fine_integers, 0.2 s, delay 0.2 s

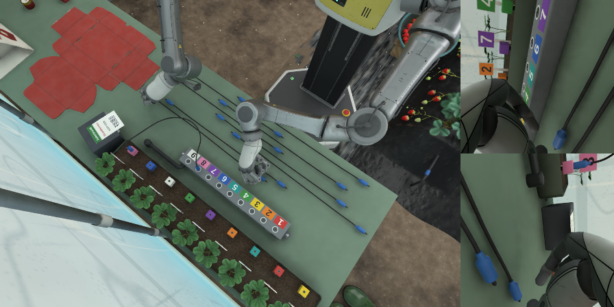R 697 -438 858, 2 -70 -71, 100 2 0, 10, tips 17 32 122, 18 69 123, 7 47 80, -11 43 71. L 694 97 858, -3 70 -71, -100 -4 0, 10, tips 17 -32 122, 18 -69 124, 7 -47 80, -11 -44 71. Base. Camera 932 191 1817, -23 -23 -95, -63 78 -3
69657,-43778,85770,17424,17763,-7159,1010,1659,3187,12230,1794,6938,12343,707,4695,7998,-1096,4318,7140,69365,9654,85787,-18046,17287,7434,975,1670,-3226,12184,1820,-6950,12355,709,-4693,7962,-1120,-4384,7147,0,0,0

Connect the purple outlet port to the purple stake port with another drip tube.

69607,-43649,84041,17422,17755,-7148,1012,1657,3205,12235,1747,6896,12330,704,4708,8022,-1096,4313,7118,69403,9567,83979,-17953,17354,7415,1029,1671,-3291,12185,1817,-6936,12355,707,-4701,7981,-1124,-4412,7113,1,0,1
